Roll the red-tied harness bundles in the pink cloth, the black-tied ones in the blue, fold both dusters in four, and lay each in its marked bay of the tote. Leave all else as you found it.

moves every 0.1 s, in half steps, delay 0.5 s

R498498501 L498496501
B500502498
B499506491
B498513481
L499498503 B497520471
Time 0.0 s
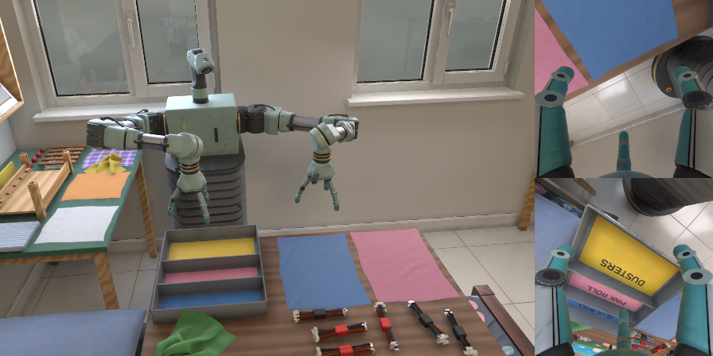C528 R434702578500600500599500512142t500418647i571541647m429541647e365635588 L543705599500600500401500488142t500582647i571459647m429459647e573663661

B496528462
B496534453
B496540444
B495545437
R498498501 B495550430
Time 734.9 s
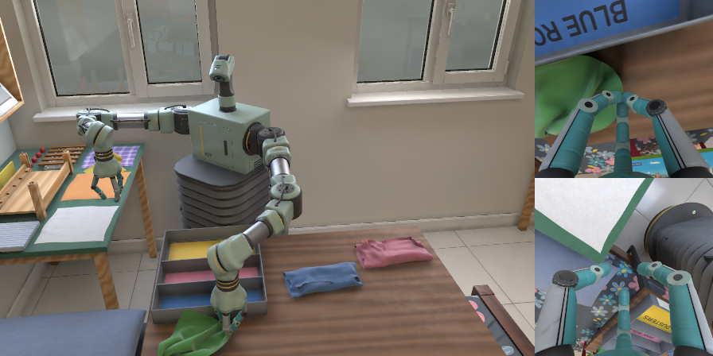C528 R356703607500600500599500516045t500470647i526515647m474515647e325654669 L470731475500600500593500537001t500505648i508494648m493493648e511667533

L509496503
L520494506
L537494510
L550494511
L560494512
L562494512
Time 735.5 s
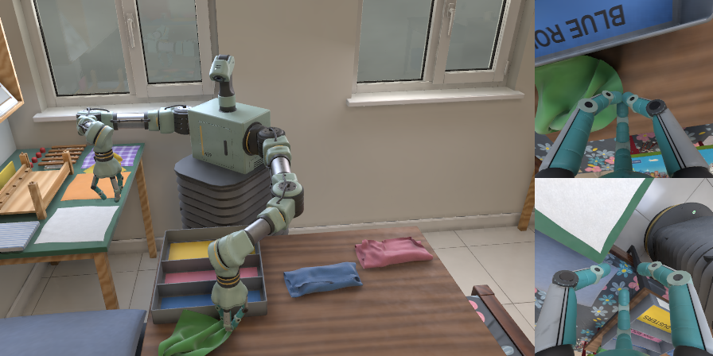C528 R356703607500600500599500516045t500470647i526515647m474515647e325654669 L471729475500600500593500537001t500505648i508494648m493493648e511666533

L562494512
L564494514
L564494514
L564494514
L564494514
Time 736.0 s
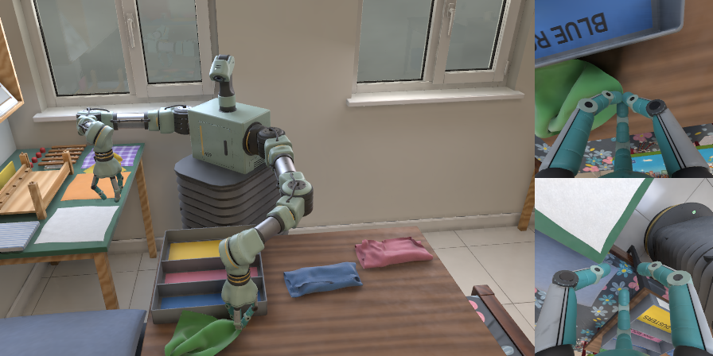C528 R356703607500600500599500516045t500470647i526515647m474515647e325654669 L481729477500600500593500537001t500505648i508494648m493493648e520665534

L562494512
L564494514
L562496512
L564496514
L562496512
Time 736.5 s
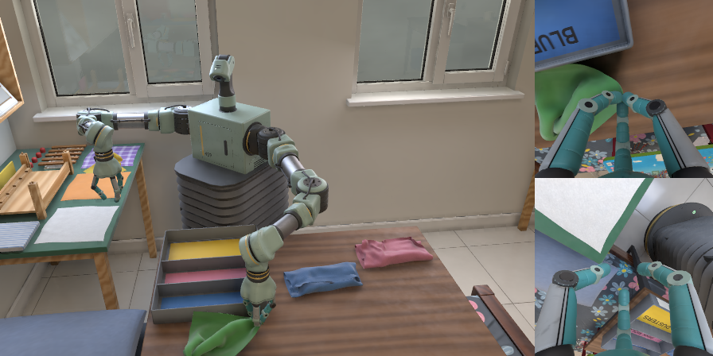C528 R356703607500600500599500516045t500470647i526515647m474515647e325654669 L493728479500600500593500537001t500505648i508494648m493493648e531665537

L564496514
L564496514
L562496515
L564496514
L562496515
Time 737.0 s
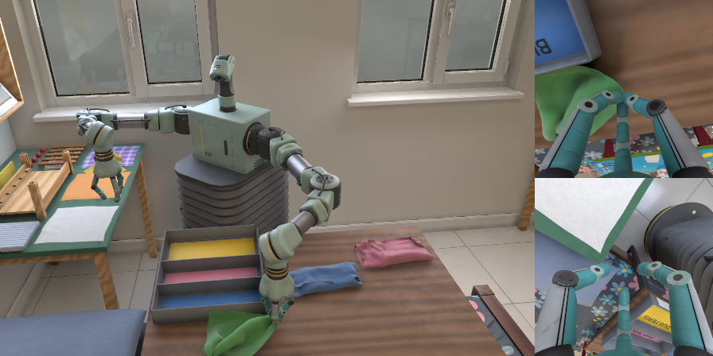C528 R356703607500600500599500516045t500470647i526515647m474515647e325654669 L504728481500600500593500537001t500505648i508494648m493493648e541664541

L564496514
L564496514
L564496514
L562496515
L562498515
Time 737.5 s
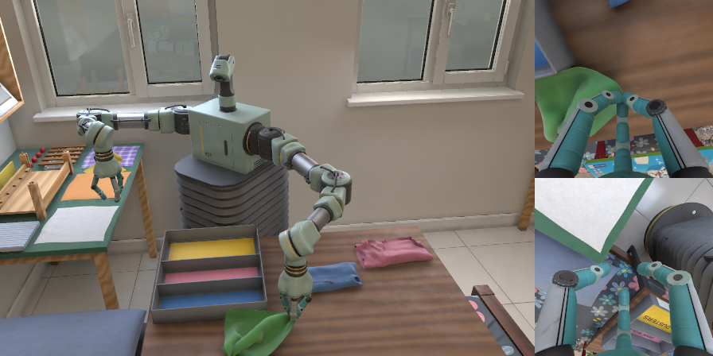C528 R356703607500600500599500516045t500470647i526515647m474515647e325654669 L516728483500600500593500537001t500505648i508494648m493493648e549664546

L562498515
L564498514
L564496514
L564496514
L562496515
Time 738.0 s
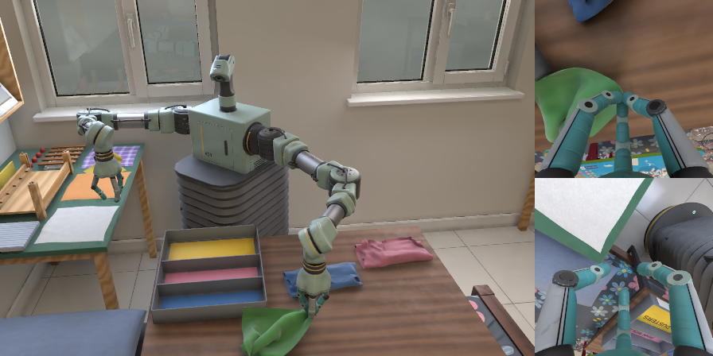C528 R356703607500600500599500516045t500470647i526515647m474515647e325654669 L528728485500600500593500537001t500505648i508494648m493493648e556664550

L562496515
L561496513
L561496513
L552496511
L543496511
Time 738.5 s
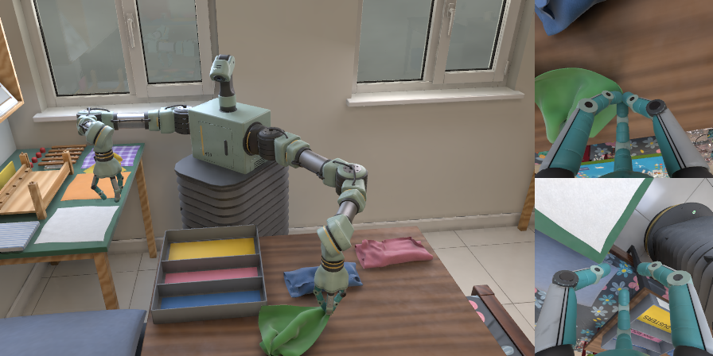C528 R356703607500600500599500516045t500470647i526515647m474515647e325655669 L541728488500600500593500537001t500505648i508494648m493493648e562663555

L524496508
hold
hold
hold
hold
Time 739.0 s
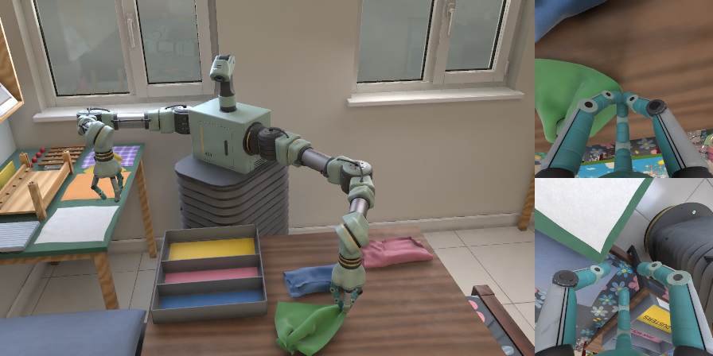C528 R356703607500600500599500516045t500470647i526515647m474515647e325655669 L552728490500600500593500537001t500505648i508494648m493493648e566663559

hold
L500496504493498500500
L500498507487498499500
L499498513477496498500
L496500517470496498500
L495498518466494498500
L495500518465494497500
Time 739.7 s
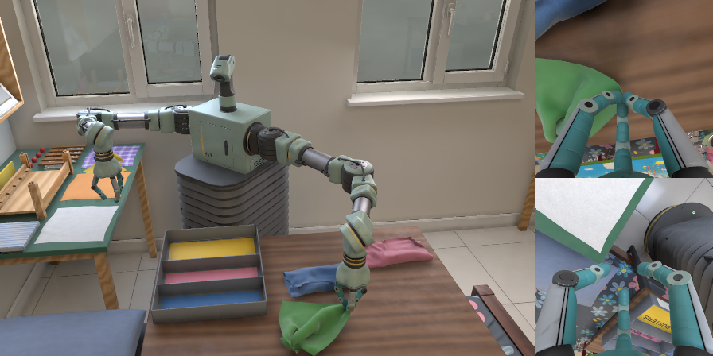C528 R356703607500600500599500516045t500470647i526515647m474515647e325655669 L553728490500600499593500538001t500505648i508494648m493493648e566663559

L496500517468494499500
L495500515475496497500
L497498509483498499500
L497496507
hold
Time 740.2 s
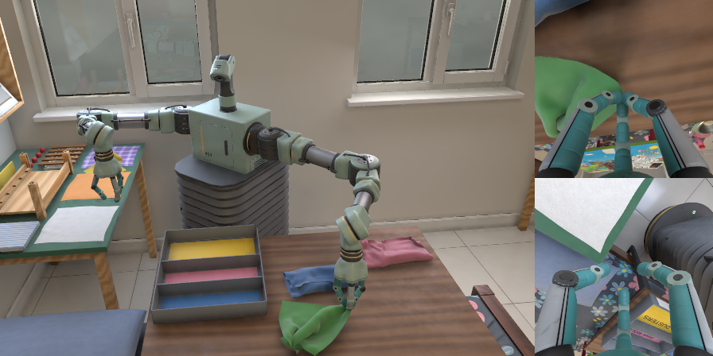C528 R356703607500600500599500516045t500470647i526515647m474515647e325655669 L553729492502598482592505540001t500505648i508494648m493493648e575661569

hold
hold
L498496501
L496496500 B500500501
L487496499500502500500 B499501503
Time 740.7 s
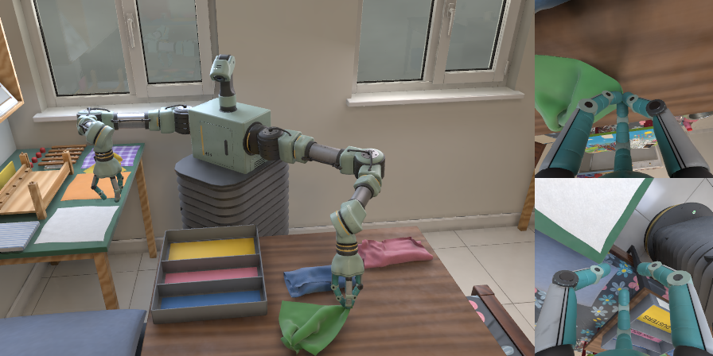C528 R356703607500600500599500516045t500470647i526515647m474515647e325655669 L552729493504595470591509541001t500505648i508494648m493493648e578661574

L478496495 B499502506
L469496492500504500500 B498503509
L460498485500506500500 B497503511
L450496482500508500500 B496504513
L440496481500508500500 B496505515
L431496478498508501500 B496506518
L424498475500508500500 B495506520
